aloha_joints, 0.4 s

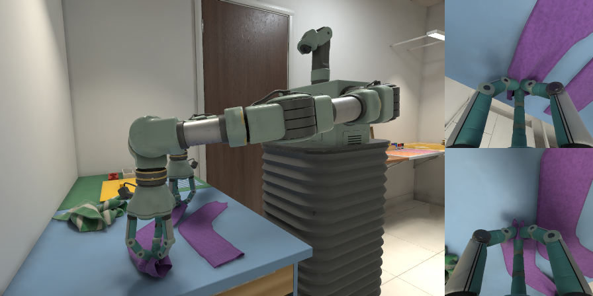R joints 80 25 -87 88 -133 107 111, 541 -115 839, 0 0 -100, -12 99 0, 4, tips 0 -12 144, 8 3 142, -8 3 142. L joints 84 11 -93 40 -121 98 -118, 673 148 838, 3 0 -100, -46 -89 -1, 2, tips 0 10 143, 7 -3 142, -7 -3 142. Torso joints 325. Base. Camera 734 607 1104, -44 -89 -11, -90 44 -2
[1.474, 0.191, -1.624, 0.695, -2.113, 1.705, -2.064, 0.01, 0.000, 0.010, 0.143, 0.007, -0.003, 0.142, -0.007, -0.003, 0.142, 1.395, 0.443, -1.514, 1.530, -2.328, 1.872, 1.938, 0.02, 0.000, -0.012, 0.144, 0.008, 0.003, 0.142, -0.008, 0.003, 0.142, 0.325, 0.000, 0.000, 0.000]

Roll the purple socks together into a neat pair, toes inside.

[1.545, 0.430, -1.627, 1.306, -2.152, 1.803, -1.697, 0.03, 0.000, -0.005, 0.134, -0.011, 0.007, 0.129, 0.011, 0.006, 0.129, 1.444, 0.531, -1.491, 1.838, -2.320, 1.965, 2.066, 0.03, 0.000, 0.004, 0.134, -0.012, -0.007, 0.129, 0.011, -0.007, 0.129, 0.325, 0.000, 0.000, 0.000]
